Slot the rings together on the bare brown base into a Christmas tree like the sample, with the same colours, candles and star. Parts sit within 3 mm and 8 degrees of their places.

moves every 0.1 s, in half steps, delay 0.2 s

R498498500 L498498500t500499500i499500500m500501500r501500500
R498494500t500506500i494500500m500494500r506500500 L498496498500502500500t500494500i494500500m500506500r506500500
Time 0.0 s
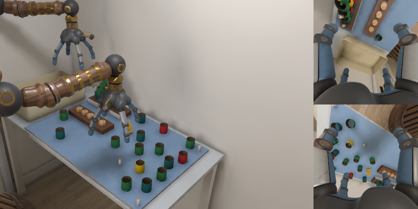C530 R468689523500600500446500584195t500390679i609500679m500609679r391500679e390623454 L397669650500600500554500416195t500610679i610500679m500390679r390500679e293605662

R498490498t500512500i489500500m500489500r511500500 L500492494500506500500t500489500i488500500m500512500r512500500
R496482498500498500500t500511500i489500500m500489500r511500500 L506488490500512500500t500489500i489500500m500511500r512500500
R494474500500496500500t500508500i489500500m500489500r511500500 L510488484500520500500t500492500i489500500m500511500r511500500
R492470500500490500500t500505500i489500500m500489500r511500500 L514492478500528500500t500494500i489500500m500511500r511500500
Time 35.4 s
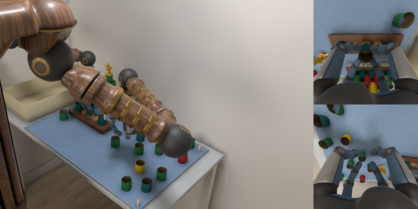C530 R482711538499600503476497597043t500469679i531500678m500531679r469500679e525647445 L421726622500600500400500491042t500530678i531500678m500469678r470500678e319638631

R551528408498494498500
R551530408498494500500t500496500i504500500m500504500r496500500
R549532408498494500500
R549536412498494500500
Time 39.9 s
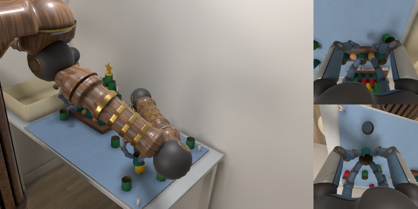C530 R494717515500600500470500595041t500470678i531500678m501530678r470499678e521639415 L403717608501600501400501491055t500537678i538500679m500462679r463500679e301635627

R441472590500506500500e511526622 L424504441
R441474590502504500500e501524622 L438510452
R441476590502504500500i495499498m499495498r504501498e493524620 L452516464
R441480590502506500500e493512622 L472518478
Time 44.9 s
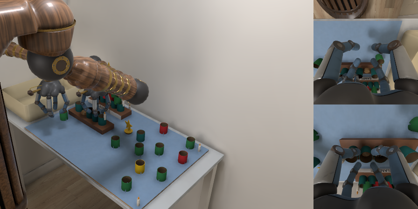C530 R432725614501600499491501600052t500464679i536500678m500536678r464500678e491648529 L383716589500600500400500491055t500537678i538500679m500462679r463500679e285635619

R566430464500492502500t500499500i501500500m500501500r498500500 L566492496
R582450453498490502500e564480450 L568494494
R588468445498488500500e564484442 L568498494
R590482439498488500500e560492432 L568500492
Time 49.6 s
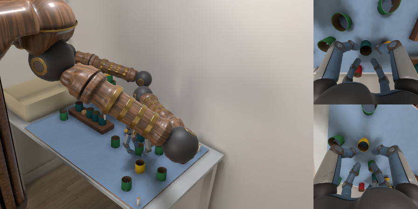C530 R497725529500600500452500587055t500462679i537500679m500537678r462500678e527639431 L495733585500600500400500491055t500537678i538500679m500462679r463500679e395645609

L496526500t500498500i498500500m500503500r503500500
L498524500t500496500i495500500m500506500r505500500
L498520500r505500500
L496512500t500496501i495500500m500505500r504500500
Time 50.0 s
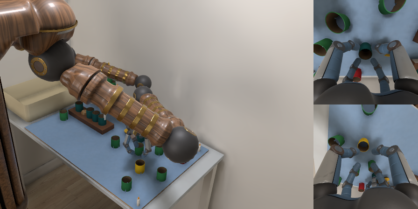C530 R497725529500600500452500587055t500462679i537500679m500537678r462500678e527639431 L495739585500600500400500491051t500535678i536500679m500465679r465500679e395648606

L496506500t500499500i497500499m500504499r503500499
Lt500495498i493500497m500508497r508500497
Lt500498499i498500499m500502499r502500499
Lt500496499i495500498m500506498r505500498
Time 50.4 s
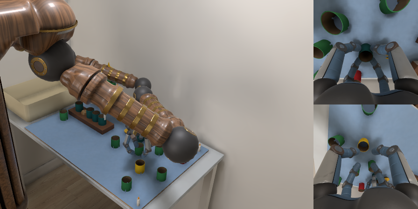C530 R497725529500600500452500587055t500462679i537500679m500537678r462500678e527639431 L495741585500600500400500491044t500532679i532500678m500469679r468500679e395649606

L498496498t500495498i493500498m500507497r507500497
R496492500 L498486498
R496484504 L496468500e504484512
R496484516 L492442504e498474522
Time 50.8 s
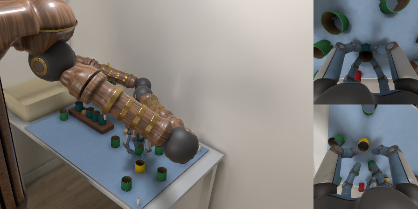C530 R497724529500600500452500587055t500462679i537500679m500537678r462500678e527639431 L495740585500600500400500491041t500531678i531500678m500470678r470500678e395648606

R496488532 L486420508r506500498e492470528
R494496550 L470410516e476470538
R492506564 L450414524e460474544
R492514570 L434424536e444480546
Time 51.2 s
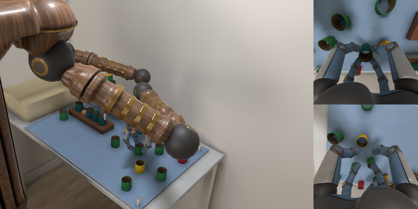C530 R496722536500600500452500587055t500462679i537500679m500537678r462500678e528640438 L492725586500600500400501491041t500531678i531500678m500470678r470500678e391643613

R492520568 L422438541e434486544
R494522558 L414452545e426490541
R494522548 L412462545e420492537
R496522536 L408470545e416494533
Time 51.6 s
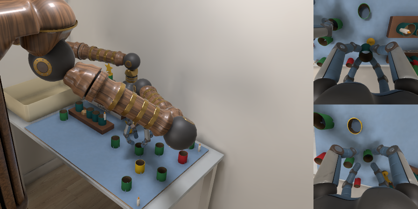C530 R495726551500600499452500587055t500462679i537500679m500537678r462500678e528643453 L476711595501600500400501491041t500531678i530500678m500470678r470500678e375639624

R498522522 L406476547e412496527
R498518510 L406482549e410496523
R496512502 L404488549e408496519
L404494551e406498513
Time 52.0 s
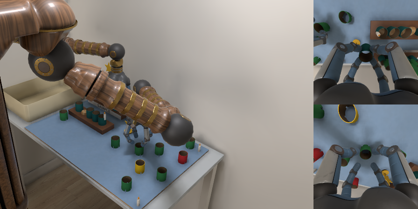C530 R495731557500600500452500587055t500462679i537500679m500537678r462500678e526646458 L457705606501600500400501491041t500531678i530500678m500470678r470500678e355638630

R498500500 L404496551e406496507
L404502549e406496501
L406508549e408496497
L408518549e410498491
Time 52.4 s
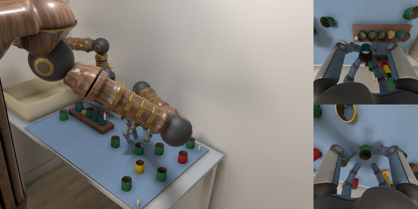C530 R495732557500600500452500587055t500462679i537500679m500537678r462500678e526646458 L436705617501600500400501491041t500531678i530500678m500470678r470500678e332638632

L412528547e416502485
L422546537e430510482
L438560532
R500498498 L462562520
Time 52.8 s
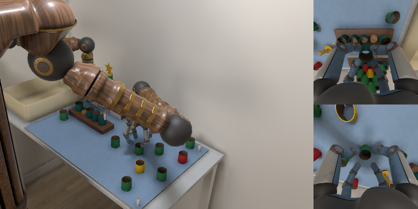C530 R495732557500600500452500587055t500462679i537500679m500537678r462500678e526646458 L417712627500600500400500491041t500531678i530500678m500470678r470500678e312639629

L482556508
L494542500
L500526498
hold
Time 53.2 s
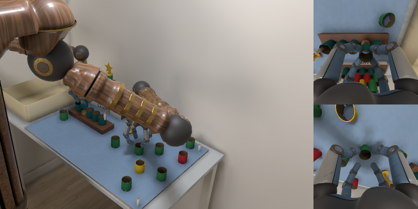C530 R495732557500600500452500587055t500462679i537500679m500537678r462500678e526646458 L411724630500600499400500491041t500531678i530500678m500470678r470500678e308643625

L498500498
hold
hold
hold
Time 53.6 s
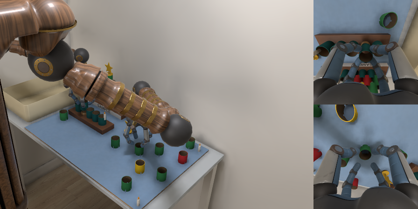C530 R495732557500600500452500587055t500462679i537500679m500537678r462500678e526646458 L411726630500600500400500491041t500531678i530500678m500470678r470500678e308644625

hold
L500500498
R500500496 L502500498
R502500496 L502498496
hold
L500498498
